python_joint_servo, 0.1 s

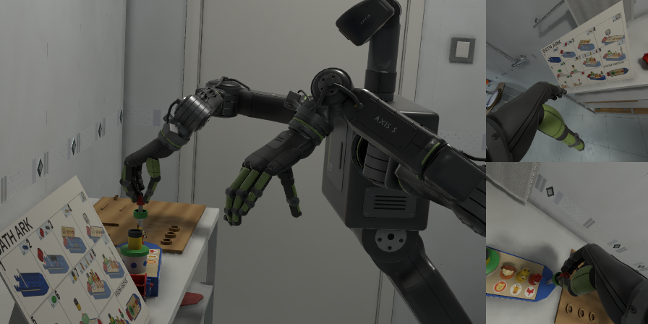R joints 93 32 -90 110 56 -92 93, 507 -99 154, 1 0 -100, 96 -27 1, 10, tips 16 34 124, 21 58 124, 4 61 124, -12 56 122, -28 58 109. L joints 96 104 -60 138 86 -94 52, 295 402 268, -1 0 -100, -94 -35 0, 96, tips 15 12 123, 21 -106 124, 4 -106 125, -13 -107 122, -28 -104 102. Torso joints 412. Base. Camera 456 1646 613, -10 -97 -21, -99 8 6
right.servo_j([1.626, 0.556, -1.576, 1.913, 0.970, -1.610, 1.615])
right.gripper.move(0.010)
right.move_thumb(0.016, 0.034, 0.124)
right.move_index(0.021, 0.058, 0.124)
right.move_middle(0.004, 0.061, 0.124)
right.move_ring(-0.012, 0.056, 0.122)
right.move_little(-0.028, 0.058, 0.109)
left.servo_j([1.682, 1.811, -1.045, 2.408, 1.503, -1.638, 0.906])
left.gripper.move(0.096)
left.move_thumb(0.015, 0.012, 0.123)
left.move_index(0.021, -0.106, 0.124)
left.move_middle(0.004, -0.106, 0.125)
left.move_ring(-0.013, -0.107, 0.122)
left.move_little(-0.028, -0.104, 0.102)
torso.move(0.412)
base.move(0.000, 0.000, 0.000)

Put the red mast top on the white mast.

right.servo_j([1.622, 0.558, -1.580, 1.912, 0.969, -1.607, 1.613])
right.gripper.move(0.000)
right.move_thumb(0.016, 0.033, 0.124)
right.move_index(0.021, 0.057, 0.124)
right.move_middle(0.005, 0.061, 0.124)
left.servo_j([1.683, 1.810, -1.044, 2.407, 1.503, -1.638, 0.907])
